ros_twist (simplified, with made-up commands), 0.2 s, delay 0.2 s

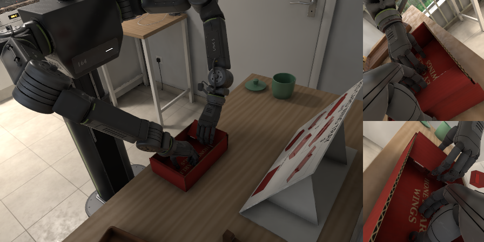R 503 -39 15, 1 0 -100, 33 95 0, 32, tips 12 18 105, 18 63 105, 3 63 106, -11 64 102, -24 65 92. L 510 88 48, 2 1 -100, -11 99 1, 54, tips 13 -5 106, 19 -68 104, 3 -74 105, -10 -72 101, -23 -73 92. Base. Camera 956 -490 682, -55 57 -61, 77 63 -10

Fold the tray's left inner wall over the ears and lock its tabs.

right_twist: {linear: {x: 0.001, y: 0.002, z: 0.007}, angular: {x: 0.00, y: 0.00, z: 0.00}}
right_gripper: {position: 0.035}
right_thumb: {thumb_x: 0.001, thumb_y: -0.005, thumb_z: -0.001}
right_index: {index_x: 0.000, index_y: 0.000, index_z: 0.000}
right_middle: {middle_x: 0.000, middle_y: 0.000, middle_z: 0.000}
right_ring: {ring_x: 0.000, ring_y: 0.000, ring_z: 0.000}
right_little: {little_x: 0.000, little_y: 0.000, little_z: 0.000}
left_twist: {linear: {x: 0.001, y: -0.014, z: 0.048}, angular: {x: -0.13, y: -0.04, z: -0.04}}
left_gripper: {position: 0.041}
left_thumb: {thumb_x: 0.000, thumb_y: 0.000, thumb_z: 0.000}
left_index: {index_x: 0.000, index_y: 0.000, index_z: 0.000}
left_middle: {middle_x: 0.000, middle_y: 0.000, middle_z: 0.000}
left_ring: {ring_x: -0.001, ring_y: -0.006, ring_z: 0.002}
left_little: {little_x: -0.002, little_y: 0.007, little_z: 0.000}
cmd_vel: {linear: {x: 0.000, y: 0.000}, angular: {z: 0.00}}
